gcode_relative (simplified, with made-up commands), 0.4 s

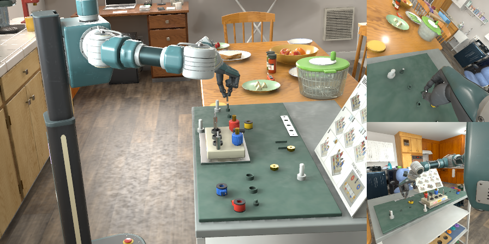R 536 -82 927, 1 1 -100, 99 17 1, 0, tips 15 36 125, 16 55 126, 7 44 67, -10 41 60, -21 41 54. Base. Camera -216 -1800 1548, 29 88 -36, 94 -33 -5

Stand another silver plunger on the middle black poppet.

G91 G1 X-46.1 Y-73.3 Z9.7 A-0.2 B-0.6 C-0.1 S0.0
M100 (thumb) 1.3 2.7 -1.4
M100 (index) 1.2 -1.5 -0.5
M100 (middle) 0.0 0.0 -1.0
M100 (ring) 0.1 0.9 -0.8
M100 (little) -0.4 -0.6 -0.3
